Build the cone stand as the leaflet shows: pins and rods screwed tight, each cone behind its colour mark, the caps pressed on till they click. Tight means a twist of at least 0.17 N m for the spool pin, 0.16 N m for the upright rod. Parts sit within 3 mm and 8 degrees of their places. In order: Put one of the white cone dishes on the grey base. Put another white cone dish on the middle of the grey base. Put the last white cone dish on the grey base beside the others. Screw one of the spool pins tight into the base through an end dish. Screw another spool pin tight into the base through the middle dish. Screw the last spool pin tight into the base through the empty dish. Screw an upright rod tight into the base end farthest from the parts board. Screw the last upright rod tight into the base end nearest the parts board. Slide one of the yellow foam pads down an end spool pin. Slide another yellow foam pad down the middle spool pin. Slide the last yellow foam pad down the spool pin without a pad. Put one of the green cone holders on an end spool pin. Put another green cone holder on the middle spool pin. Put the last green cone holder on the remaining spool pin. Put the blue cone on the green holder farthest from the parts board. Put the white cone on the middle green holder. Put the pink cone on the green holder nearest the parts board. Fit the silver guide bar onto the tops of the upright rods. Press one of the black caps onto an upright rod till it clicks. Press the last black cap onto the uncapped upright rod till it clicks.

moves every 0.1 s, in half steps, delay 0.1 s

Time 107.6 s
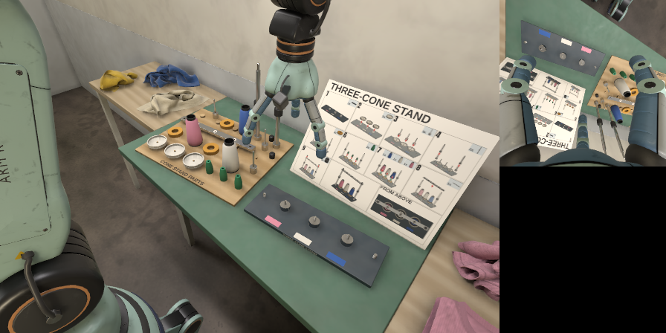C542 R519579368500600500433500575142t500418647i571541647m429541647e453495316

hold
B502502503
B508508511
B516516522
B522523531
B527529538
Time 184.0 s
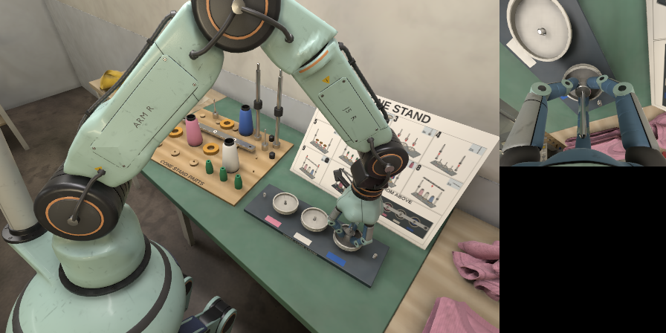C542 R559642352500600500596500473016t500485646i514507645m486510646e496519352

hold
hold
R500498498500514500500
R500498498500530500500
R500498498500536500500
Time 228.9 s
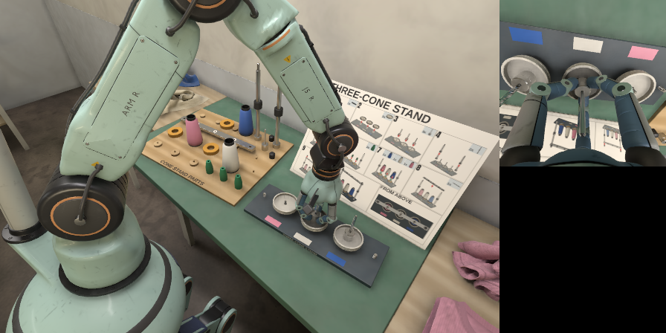C542 R542642365500600500471500596016t500484646i514507646m487510646e486512359

R502498500500608500500
R502498500500610500500m528479477
R502498500500610500500
R502498500500610500500
R502498500502608500500
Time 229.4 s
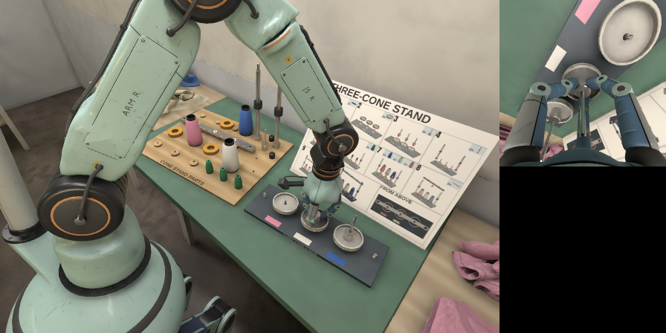C542 R542642366500600500566500575016t500484646i514507646m487510646e486512359

R502498499500610500500
R502498499500610500500i468485476
R502498499500608500500i467485475m527478476
R502498499500602500500
R502498499500566500500
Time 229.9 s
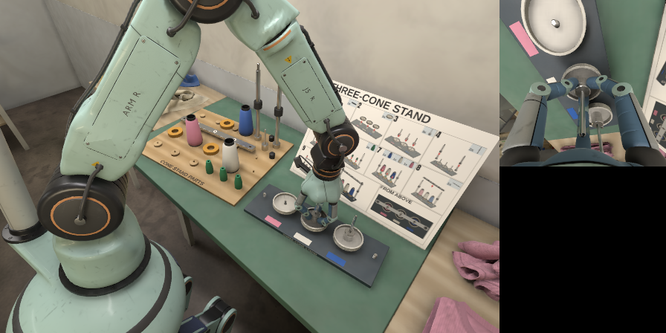C542 R542642366500600500599500485016t500484646i514507646m486509646e486512359

hold
R500498498
hold
R500498498500502498500
R500498498500516498500
R500498498500530500500
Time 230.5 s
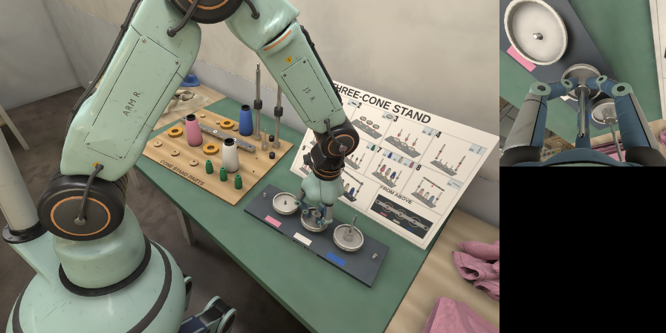C542 R542642366500600500596500472016t500484646i513507646m486509646e486512359

R500498498500536500500
R500498498500538500500
R500498498500538500500
R500498498500538500500
R500498498500538500500
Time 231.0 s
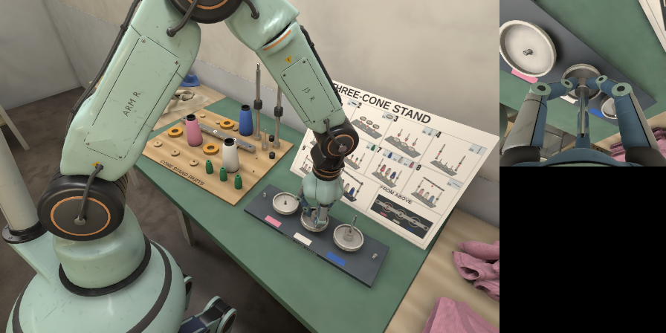C542 R542642366500600500583500444016t500484646i513507646m486509646e486512359

R500498498500538500500i468485476m528477476
R500498498500538500500
R499498498500538500500
R499498498500538500500
R498498500500538500500
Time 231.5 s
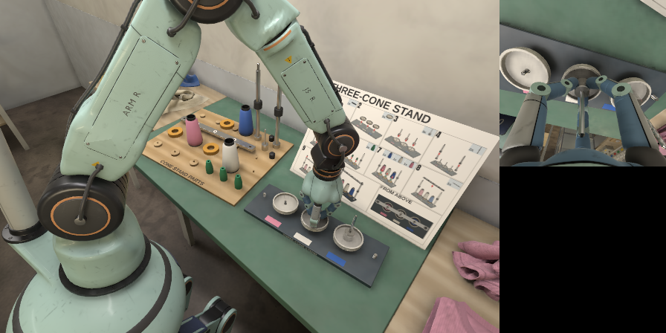C542 R542642366500600500558500418016t500484646i513507646m486509646e486512359

R498498500500538500500
R498498500500540500500
R498498500500538500500
R500498500500538500500
R500498500500538500500i467487476m526476475
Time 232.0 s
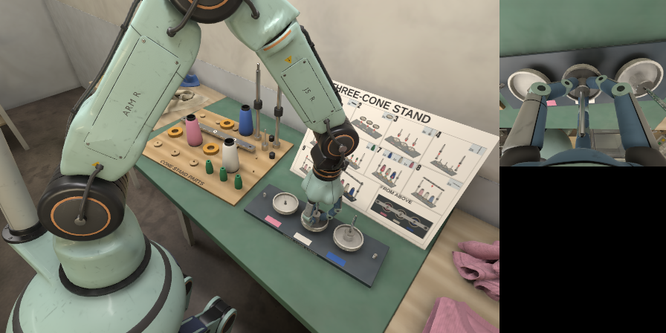C542 R542642366500600500525500403016t500484646i514506646m486510646e486512359

R500498500500538500500
R500498500500530500500
R500498500500520500500m525474476
R500500500500498500500
Ri465490476
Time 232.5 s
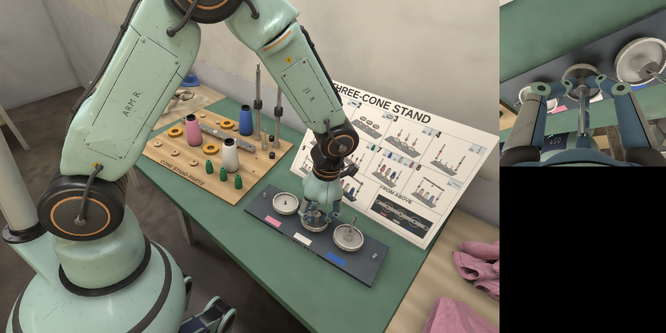C542 R542642365500600500497500400016t500484646i515505646m487510645e486512359

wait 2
Rm524473475
Rt501522487i470490480m522476479
Rt500510496i486496494m511490494
Rt500499500i501500500m500501500
Rt500497500i502501500m498501500
R502500500t500496500i503502500m496502500
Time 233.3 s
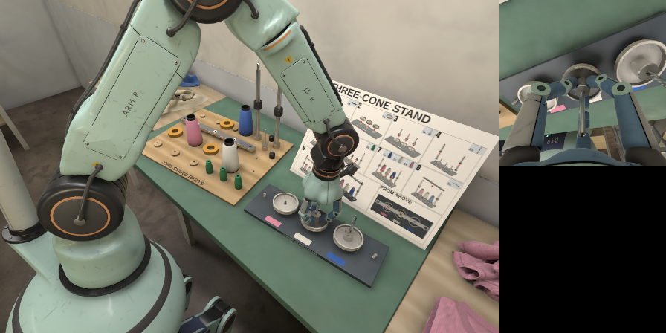C542 R542642366500600500501500400020t500482646i516506647m486512646e486512359

hold
hold
Rt500499500i502502500m499499500
Rt500498500i502503500m498499500
hold
R498498500i501503500m498499500
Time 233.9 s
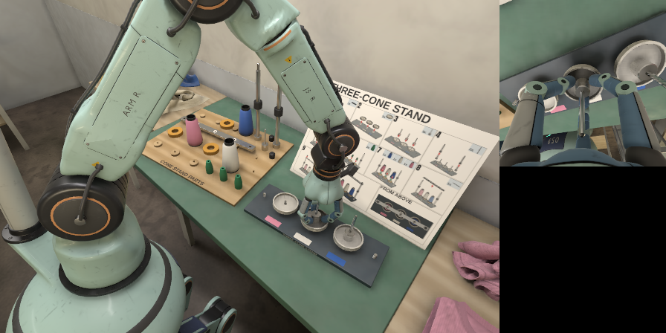C542 R542642366500600500501500400028t500478646i520509646m482512646e486512359

R498480500
R500456502
R492428506500492500500
R482408514500480500500
R464408528500458498500
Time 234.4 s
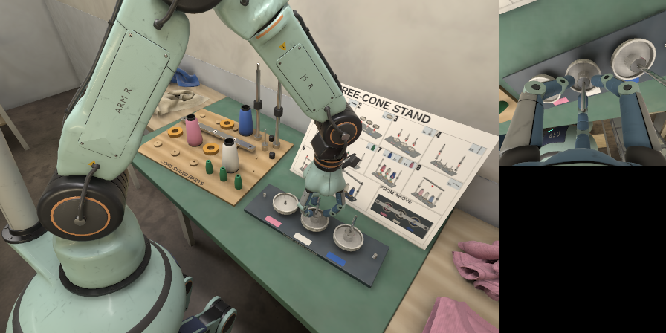C542 R541633366500600500503500400030t500477646i520512646m480512646e480508357

R448424545500438498500
R432446558498420500500m499500501
R425468562498410500500
R422484566499406498500
R422492567499406498500
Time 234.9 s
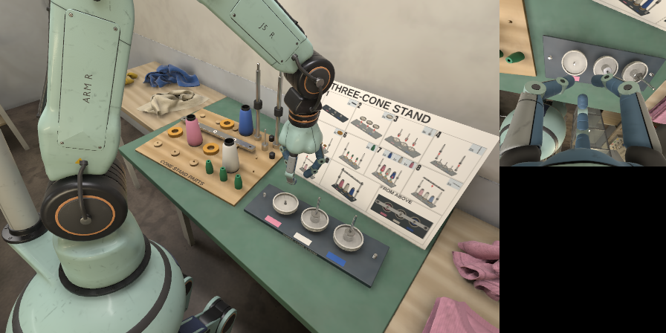C542 R525614380503600500567498425031t500477646i521512646m479512647e457497356

R421496569498404500500
R422496567498406500500
R420498567498404500500
R422496567499404498500
R432498568497406497500
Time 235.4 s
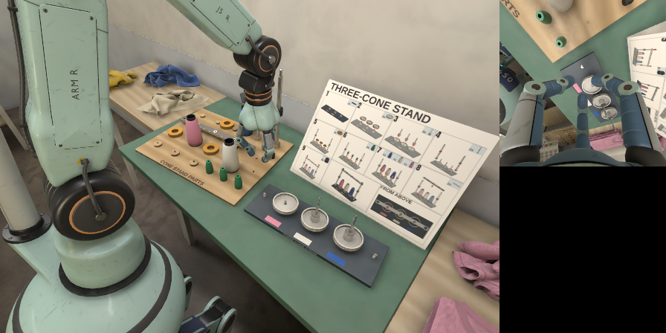C542 R505613397505600500600495497031t500477646i521512646m479512647e449495355

R444500569496404499500
R462504571496404499500
R480508573497406497500
R502512575495406497500
R523514576494406499500
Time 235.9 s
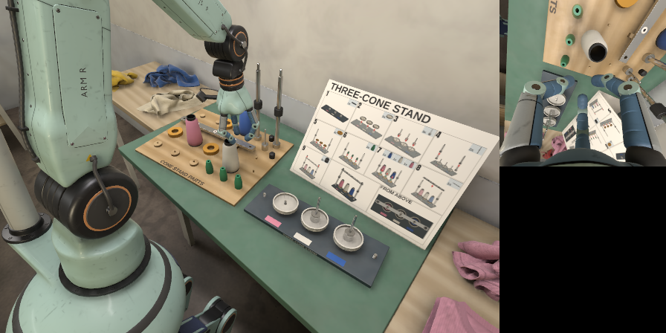C542 R493614418508600501557495582031t500477646i521512646m479512647e450497362

R541516576494406499500
R557520578495404497500
R566524578495404495500
R564526575495408495500
R555526563495424495500
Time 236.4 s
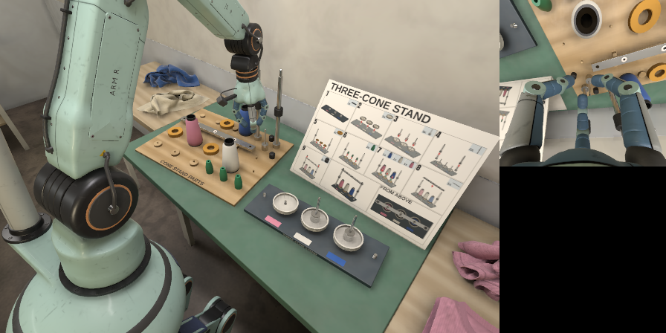C542 R506619439509600501473501596031t500477646i521512646m479512647e462508380

R540526547497444495500
R522518526499468498500
R508508508
R502502500
R500504498
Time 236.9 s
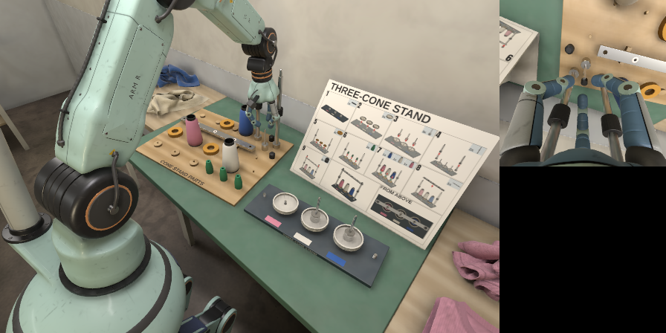C542 R513624447510600502441504580031t500477646i521512646m479512647e466514385

hold
hold
hold
R498518500
R498538500500498498500
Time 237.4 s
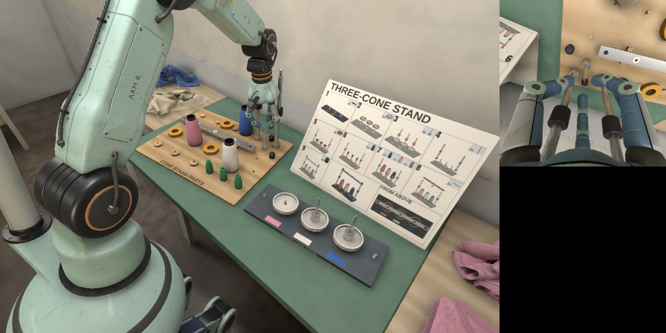C542 R514624447510599502441504581031t500477646i521512646m479512647e466514386

R498542501
R500534500
R500522500
hold
hold
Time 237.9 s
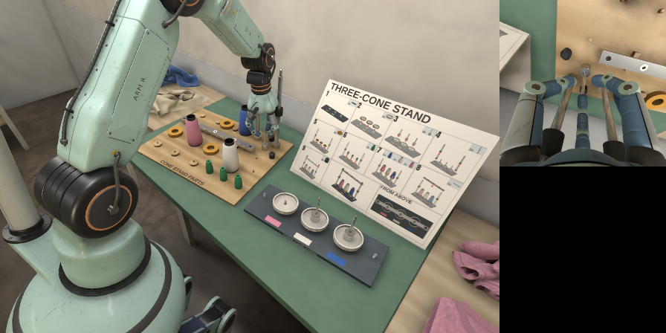C542 R513633447511599502440505580031t500477646i521512646m479512647e468517389

hold
Rt500504500i496498500m505497500
hold
Rt500504500i496498500m505497499
Rt500504500i496497500m505497499
Rt500504500i496497500m505498500
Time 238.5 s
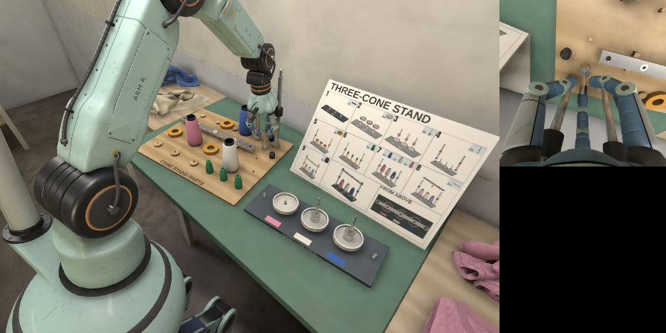C542 R513633447511599502440505580021t500481646i517510647m484509647e468517389

Rt500504500i496497500m504498500
Rt500504500i496498500m504498500
Rt500504500i495498500m504497500
Rt500504500i495498500m504497500
Rt500504500i495497500m504497500
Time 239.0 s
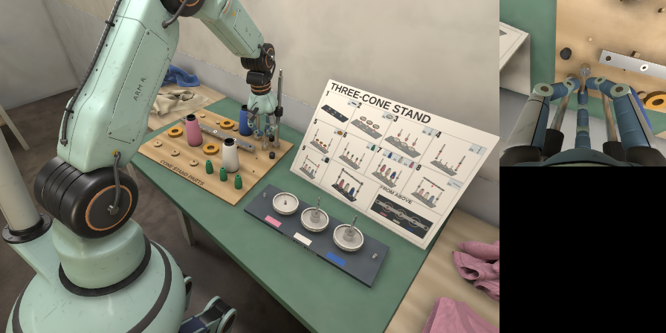C542 R513633447511599502440505580008t500488646i511506647m490505647e468517389

Rt500504500i495497500m505498500
Rt500501500i499499499m502499499
Rt500504497i493496495m508496495
Rt500509494i487492490m513492490
Rt500512493i483490489m516491489
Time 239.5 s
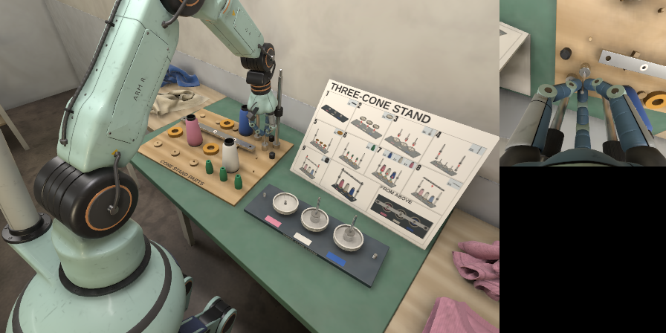C542 R513633447511599502440505580003t500490647i508505647m493504647e468517388

Ri484491490
hold
Ri485491490
hold
hold
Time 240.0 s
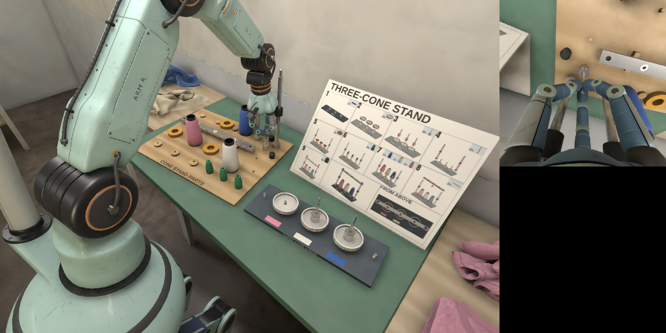C542 R513633447511599502440505580000t500491646i507504646m494503646e468517389

R497480495
R493462488500502500500
R480460462500506500500
R469470433500508500500
R472480411500510500500
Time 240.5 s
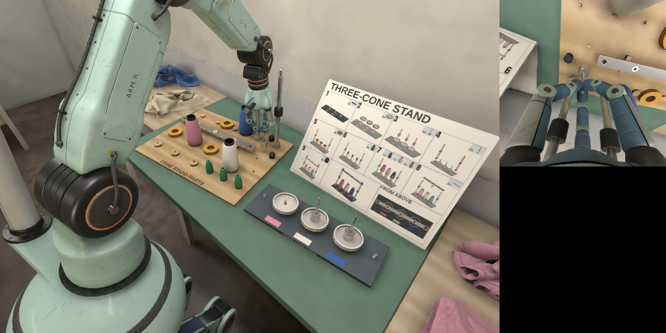C542 R509626439511599502443504582000t500491646i507504646m494503646e463509381

R483486401500510502500
R500490399500512502500
R516492399498512500500
R528492400498510500500
R536492402498510501500
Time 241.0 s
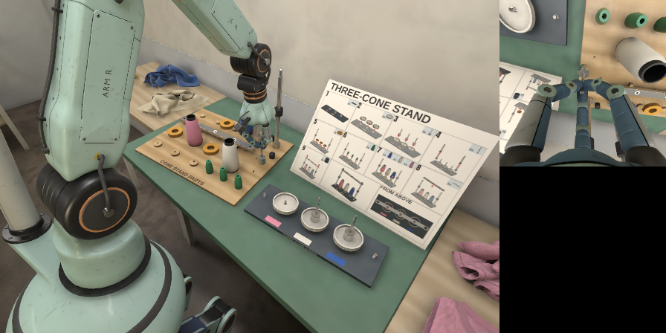C542 R509623415511599502451504587000t500491646i507504646m494503646e459502369

R540492405498512501500
R540492405498512500500
R540492405498510500500
R539494409498510500500
R532504429498508500500
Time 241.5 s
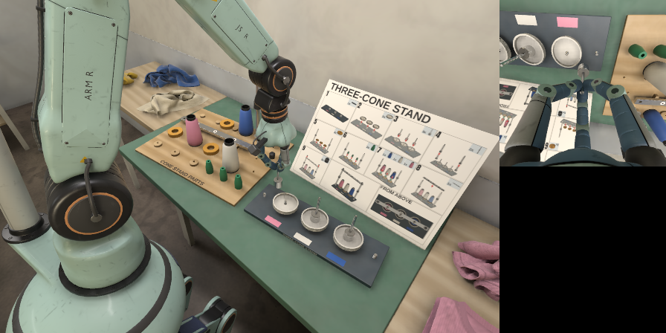C542 R520621389510599501460504592000t500491646i507504646m494503646e457498359

R522510450498506500500
R512510474
hold
R500502500
R500502500
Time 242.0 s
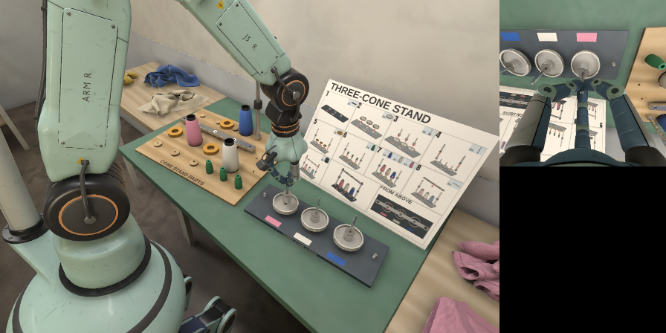C542 R524623379510599500463504593000t500491646i507504646m494503646e460498357

hold
Rt500512494i486490490m514492491
hold
hold
R500502502
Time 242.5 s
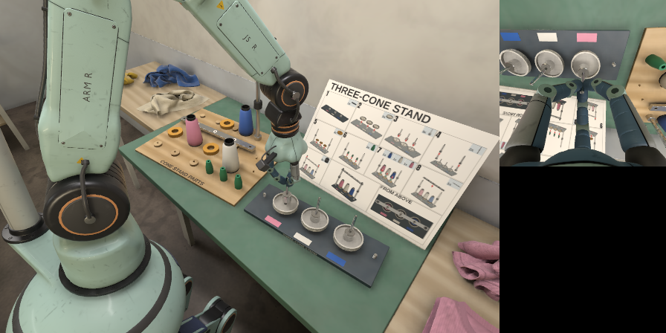C542 R524623379511599499463504593000t500491646i507504646m494503646e460498357

R499506504502500500500
R499510504501500502500
R500510502501500502500
R500510500
R500510500
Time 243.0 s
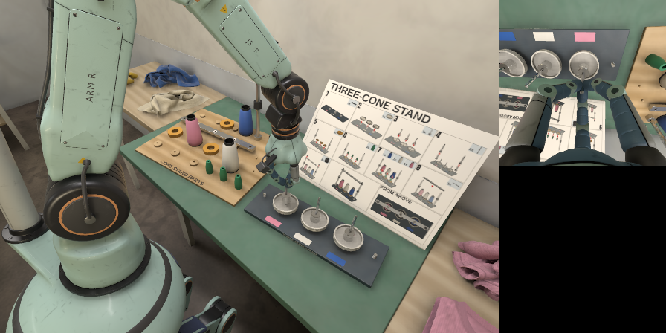C542 R524625380509600501463503593000t500491646i507504646m494503646e462499358

R500510500
R500510500
R498508500
R498500500
hold
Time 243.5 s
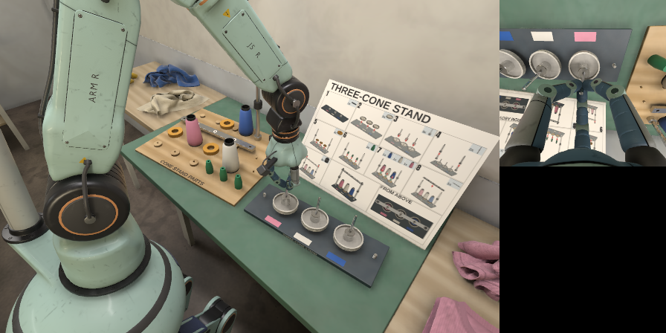C542 R524626380510600501463503593000t500490646i507504646m493503646e463500359

Ri487491491
R498500500
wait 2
Rt500510495i490493494m511494493
R501500502t500503498i497498498m504498498
Rt500499500i501500500m499501500
R500500500500496500500t500497500i502501500m497502500
R500504500498480501500t500495500i504502500m495503500
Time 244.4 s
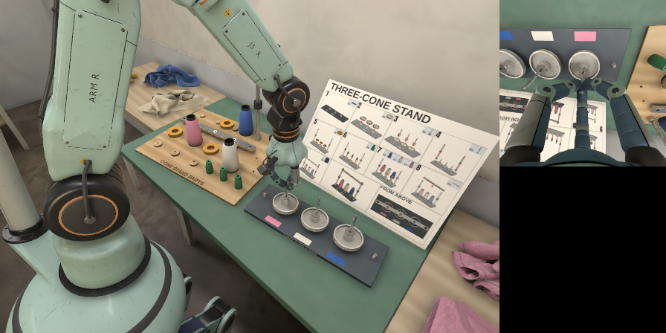C542 R524626380509600501462503592004t500488646i509504646m492504646e463500359

R502510500497462503500t500484500i514509500m485509500
R502514500495444503500t500487500m487508500
R502518499495434503500t500492500i510506500
R502518500495430505500
R502518500497428505500
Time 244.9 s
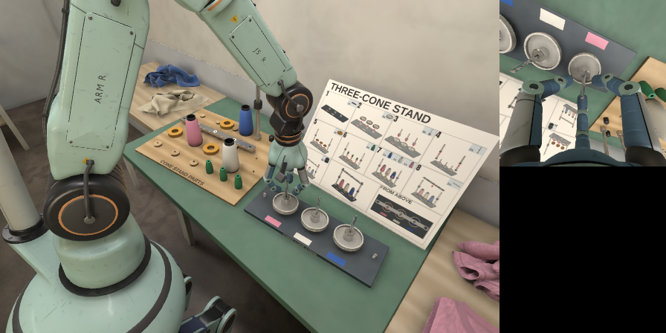C542 R524630380505600500421504561035t500474647i522513646m478512646e467502360

R502518499497428505500
R502518499497430503500
R502518500499434504500
R502518500499444504500
R500520498500462502500
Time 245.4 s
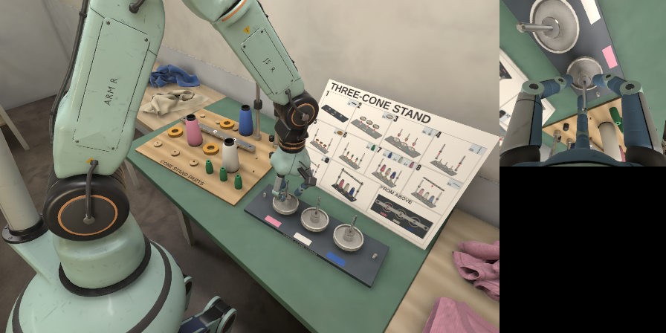C542 R525635380501600500400501509035t500474647i522513646m477512646e471504362

R500522498500478500500
R500522500
R500520500500498500500
R500512500
hold
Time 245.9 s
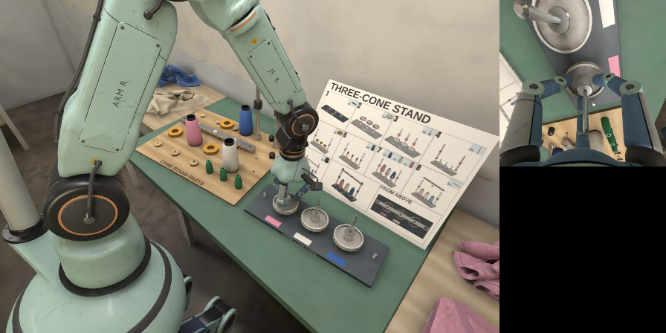C542 R525640380500600500400500494035t500474647i522513646m477512646e475507364

hold
hold
R500500500500502500500t500505500i497498500m504499500
R500500500500504500500
R500500500500504500500t500505500i497498500m504498500
R500500500500504500500t500505500i497498500m504498500
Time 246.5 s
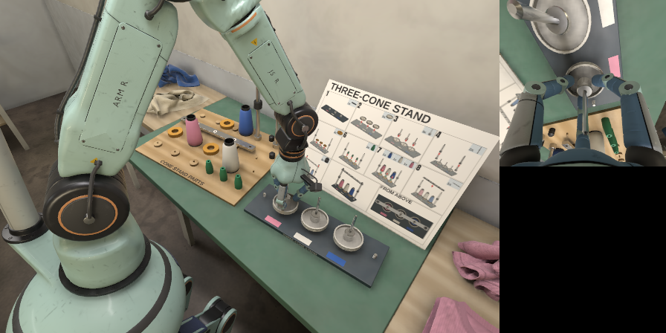C542 R525640380500600500400500496029t500478647i520511646m480511646e475507364

R500500500500506500500t500505500i497498500m503498500
R500500500500512500500t500505500i497498500m504498500
R500500500500548502500t500505500i500501500m504498500
R500500500500588502500t500501500i499500500m501500500
R500500500500608500500t500506497i490496496m508495496
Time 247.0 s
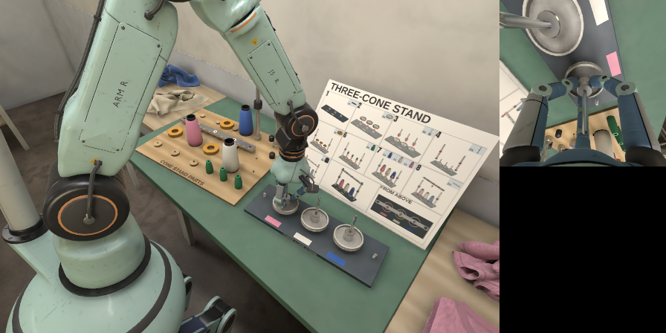C542 R525640380500600500401500513021t500484647i519510647m484510647e476507364

R500500500500610500500t500512493i482490491m515491491
R500500500502612500500t500517490i477488486m519488487
R500500502502612500500t500516491i477489487m518489488
R500498502500612500500i478491487m517490489
R501498502500610502500i478491488
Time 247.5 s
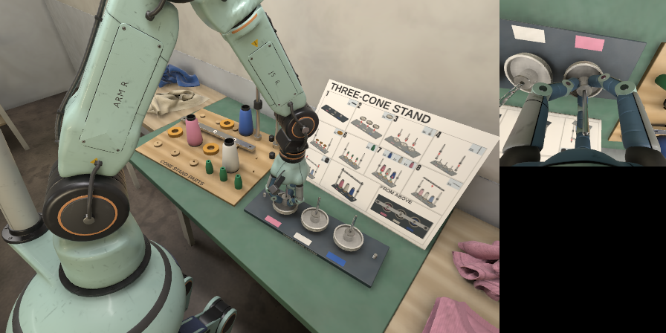C542 R525641379500600500470500595017t500485646i518507646m486507645e476507364

R501498504500612500500
R501498504500610500500
R503498505500610500500
R503498505500612500500
R503498505500610498500
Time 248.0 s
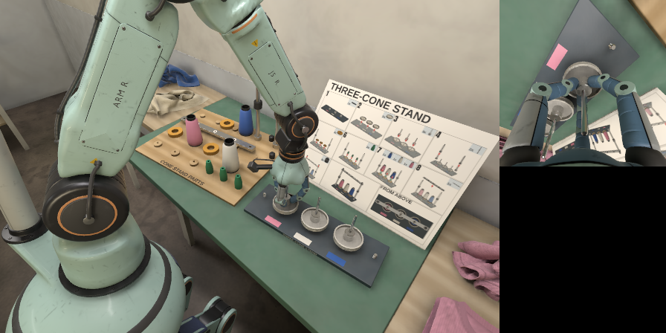C542 R524641379500600500559501581017t500484646i517507646m486507645e476507364

R505498505500610498500
R505498503502612499500i480492489m518493490
R505498503502610499500
R507498504500610500500
R507498504500610500500
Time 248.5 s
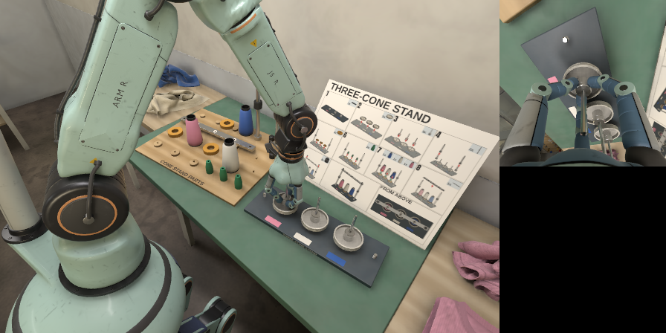C542 R524641379500600500600500490017t500484646i516508645m485506645e476507364

R508498502500610498500
R508498502500610498500t500518490i482491489m520494489
R506498501500610498500t500517491
R506498499500612500500
R506498499500612500500
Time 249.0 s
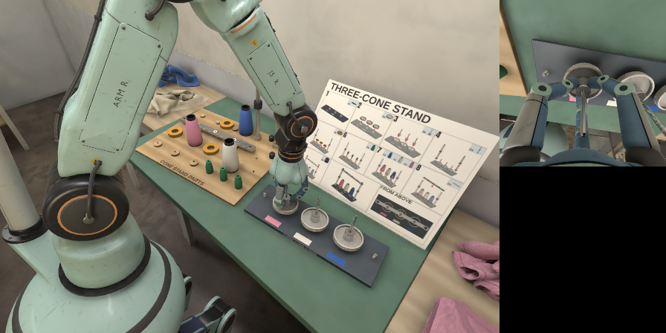C542 R524641380500600500533500405017t500485646i515508645m485506645e476507364

R506498499498610500500
R506498499498610500500t500517491i483489489m521494489
R504498499500612500500
R505498497500610498500
R503498497500604500500
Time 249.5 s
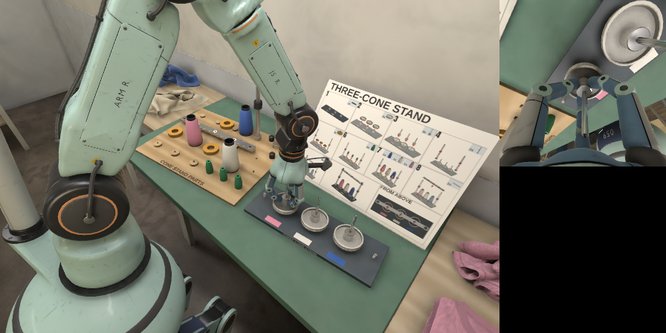C542 R524641380499600500435500424017t500486646i516508645m485508645e476507364

R502496499500566500500
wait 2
Rt500515492i480488489m520491489
Rt500511494i485491492m515493492
Rt500504498i495497498m505498498
R501498496500496500500t500499500i501500500m499501500
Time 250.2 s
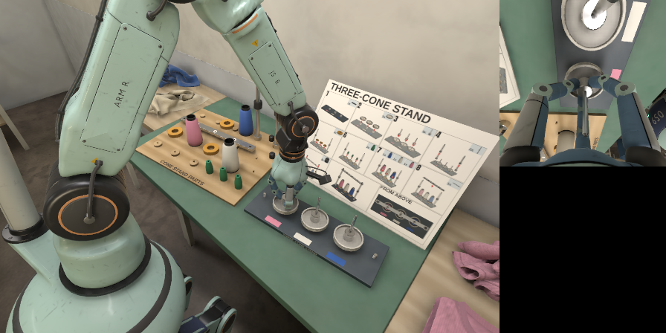C542 R525641380500600500411500455017t500486646i517509646m485509646e476507364

R500498498500494500500t500497500i503501500m498502500
R500498498500486500500t500496500i504502500m497503500
R500498498498448500500t500492500i505504500m495503500
R500500500498408500500i502502500m495503500
R500500502500390500500m497501500
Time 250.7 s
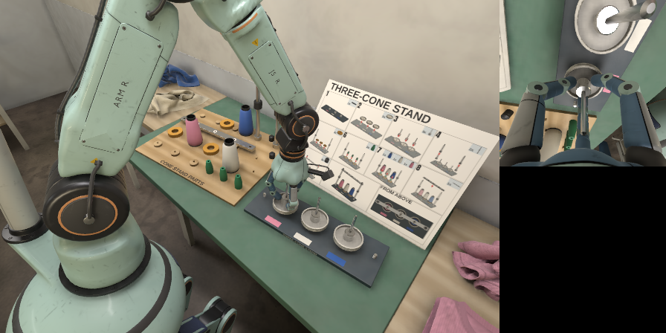C542 R525640380500600499427499432030t500478646i522512646m480512646e476507364

R500500500502386500500m499500500
R500500498500386500500
R500500498500386498500i500500501
R500500500500384500500
R500500500500386500500
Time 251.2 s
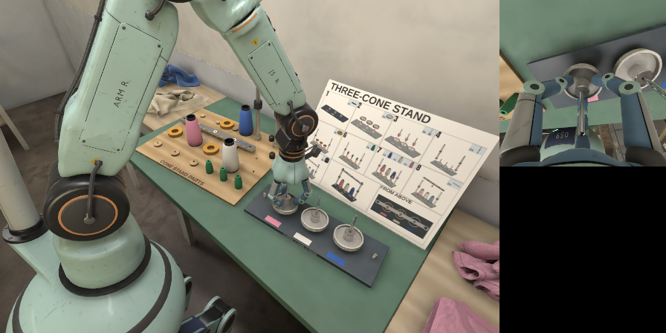C542 R525641380500600500524499403033t500476646i522512647m478512646e476507364

R500500500500388500500
R500500500500386500500
R500500500500388500500
R500500500500386500500
R500500500500388500500
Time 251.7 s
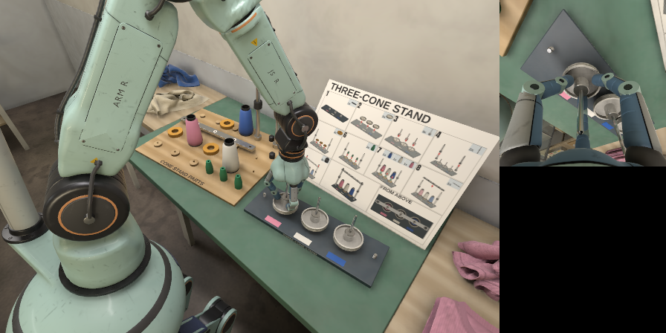C542 R525641380501600500599499484033t500476646i522512647m478512646e475507364

R500500500500388500500
R500500500500388500500
R500500500500388500500
R500500500500384500500
R500500500500386500500
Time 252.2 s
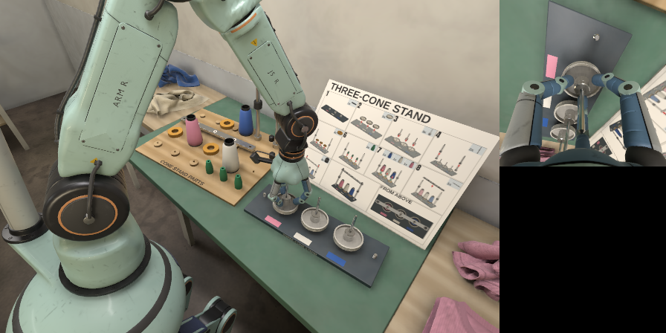C542 R525640380500600500562500579033t500476646i522512647m478512646e476507364

R500500500500388500500
R500500500500386500500
R500500500500386500500
R500500500500386500500
R500500500500386498500
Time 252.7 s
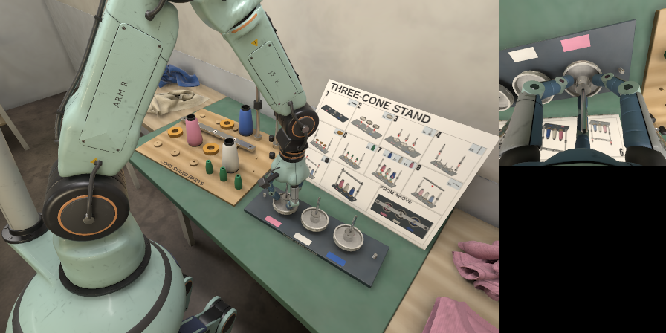C542 R525640380499600500461499592033t500476646i522512647m478512646e476507364

R500500500500386498500
R498500500500386500500
R498500500498394500500
R500500500500434500500
R500500500500474500500
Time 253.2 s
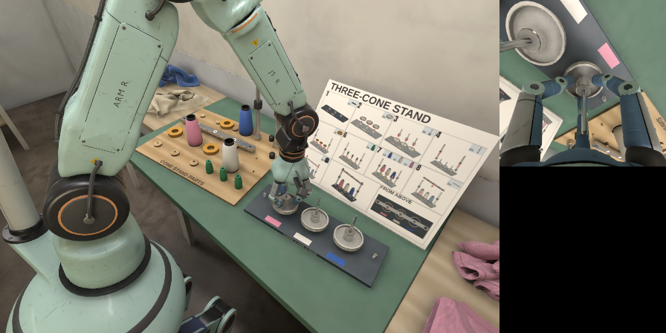C542 R524640380499600500403499525033t500476646i522512647m478512646e476507364

hold
hold
R500500500500504500500t500504501i495497500m503498501
hold
R500500500500504500500t500504500i494497499m504498500
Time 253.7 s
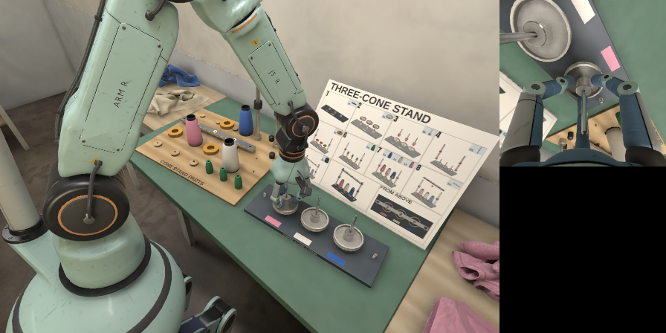C542 R524641380499600500403500524028t500479647i519510647m480511647e476507364

R500500500500506500500t500506500i494497500m505497500
R500500500500506500500t500506500i499500500m505497500
R500500502500512500500t500505500m505498500
R500502502500550500500t500503498i494497497m504498498
R500502500500590500500t500508495i486492493m510494494
